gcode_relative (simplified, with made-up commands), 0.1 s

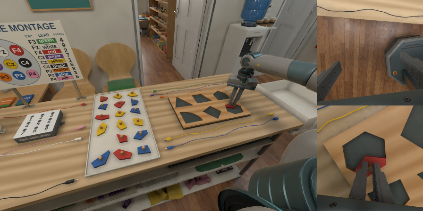R 458 -720 38, 0 0 -100, 77 64 0, 12. L 390 409 229, 0 0 -100, 0 -100 0, 128. Base. Head -29 41. Camera 127 -42 557, 66 -36 -66, -48 -88 0

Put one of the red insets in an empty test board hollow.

T1 G91 G1 X0.6 Y0.1 Z-0.5 A0.0 B0.0 C0.0 S27.7
